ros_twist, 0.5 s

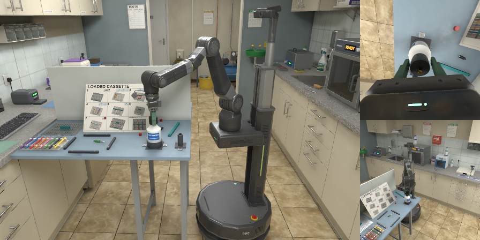R 569 276 1046, 0 -1 -100, 8 -100 1, 57. Base. Camera 588 1570 1555, -11 -92 -37, -99 13 -2

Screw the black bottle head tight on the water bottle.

twist: {linear: {x: 0.000, y: 0.001, z: 0.000}, angular: {x: 0.00, y: 0.00, z: 0.46}}
gripper: {position: 0.035}
cmd_vel: {linear: {x: 0.000, y: 0.000}, angular: {z: 0.000}}
